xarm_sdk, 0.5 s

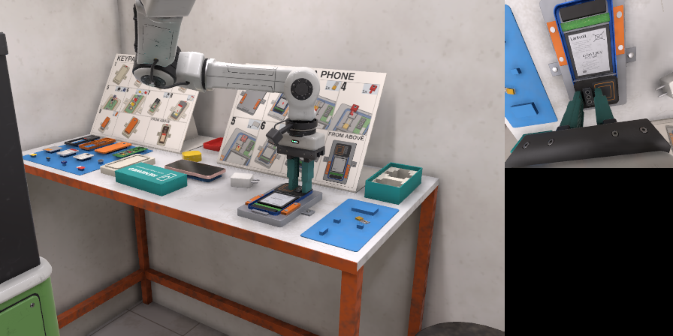R 637 -62 38, 0 0 -100, 3 100 0, 24. Base. Camera -297 -547 432, 79 52 -32, 55 -84 -1
arm.set_servo_cartesian([636.7, -61.9, 38.1, 180.0, -0.2, 178.3])
arm.set_gripper_position(213)
base.move(0.0, 0.0, 0.0)

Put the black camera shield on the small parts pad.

arm.set_servo_cartesian([636.9, -62.0, 38.5, 180.0, -0.1, 178.4])
arm.set_gripper_position(0)
base.move(0.3, 0.2, 0.0)
